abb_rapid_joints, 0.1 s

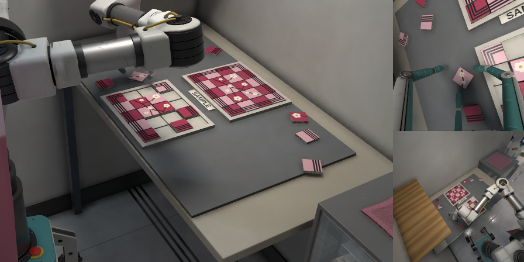R joints 107 7 -99 120 72 -70 -114, 485 225 47, 23 28 -93, -59 -72 -36, 88, tips 0 -51 200, 44 25 199, -43 25 199. Torso joints 215. Base. Camera 88 -1283 922, 30 76 -58, 94 -33 6
MoveAbsJ [106.6,7.3,-98.9,119.7,71.6,-70.4,-113.8], vmax, fine, tool0;
g_MoveTo 88.1;
Set_thumb [0.0,-50.7,199.6];
Set_index [43.7,25.4,199.2];
Set_middle [-43.5,24.9,199.4];
Set_torso [215.0];
Set_base [0.0,0.0,0.0];

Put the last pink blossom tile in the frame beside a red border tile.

MoveAbsJ [105.8,7.3,-99.5,119.4,70.3,-69.2,-115.0], vmax, fine, tool0;
g_MoveTo 88.3;
Set_thumb [0.0,-50.5,199.0];
Set_index [43.7,25.5,199.2];
Set_middle [-44.0,25.7,198.9];
Set_base [0.0,-0.2,0.0];
